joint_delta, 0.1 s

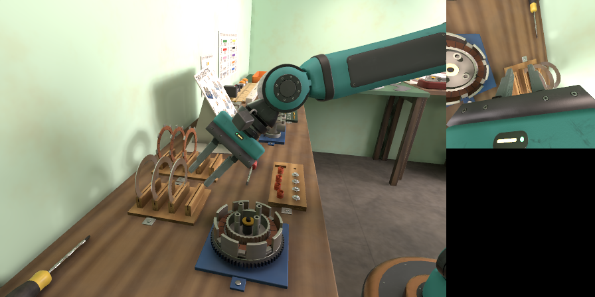R joints -24 0 104 13 33 92, 732 328 121, 57 39 -72, 76 9 65, 30. Camera 532 744 371, 32 -86 -39, -93 -36 1

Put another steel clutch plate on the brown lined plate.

R505481564538307437500
